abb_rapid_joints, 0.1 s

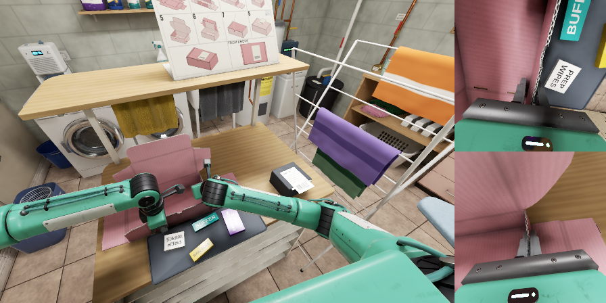R joints 37 25 -63 111 5 -78 58, 600 -49 37, 72 12 -68, 16 -99 0, 3. L joints 72 36 -95 114 70 -82 -1, 472 116 24, 0 0 -100, -99 -16 0, 19. Torso joints 689. Base. Camera 134 -22 636, 71 -20 -67, -27 -96 0
T_ROB_R: MoveAbsJ [36.7,25.3,-62.5,110.9,5.1,-77.8,58.4], vmax, fine, tool0;
T_ROB_R: g_MoveTo 2.7;
T_ROB_L: MoveAbsJ [71.8,36.4,-95.1,114.1,70.0,-81.8,-1.3], vmax, fine, tool0;
T_ROB_L: g_MoveTo 18.6;
Set_torso [688.8];
Set_base [0.0,0.0,0.0];

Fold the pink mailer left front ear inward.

T_ROB_R: MoveAbsJ [36.3,25.3,-62.9,110.2,4.7,-76.8,58.5], vmax, fine, tool0;
T_ROB_R: g_MoveTo 4.6;
T_ROB_L: MoveAbsJ [73.9,37.4,-93.4,116.1,72.7,-84.0,-1.0], vmax, fine, tool0;
Set_base [0.0,0.1,0.0];
